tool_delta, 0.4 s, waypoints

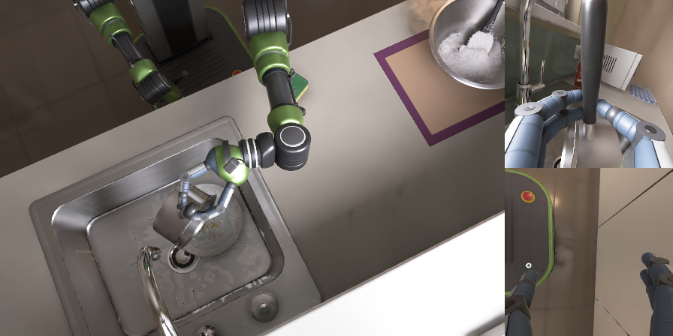R -219 1367 569, 45 89 -6, 53 -32 -79, 126, tips 0 -75 146, 12 74 147, -12 74 147. L -124 834 130, -65 10 -75, -75 -19 63, 12, tips 0 16 144, 12 -14 144, -12 -11 143. Camera 1933, 0 97 25, 100 0 0

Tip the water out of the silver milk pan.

R500500500500500500500i500500500m500500500 L514480463499497542489t500479491i500513495m500519489
